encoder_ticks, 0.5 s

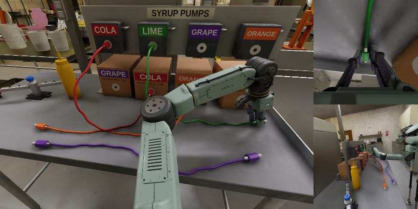R joints -22 96 74 84 -97 -85 5, 789 -276 29, 14 -35 -93, 93 37 0, 24. Torso joints 600. Camera 241 22 430, 79 20 -57, 25 -97 0
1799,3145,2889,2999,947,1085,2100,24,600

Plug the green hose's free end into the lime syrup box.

1797,3193,2891,3014,958,1083,1933,0,599
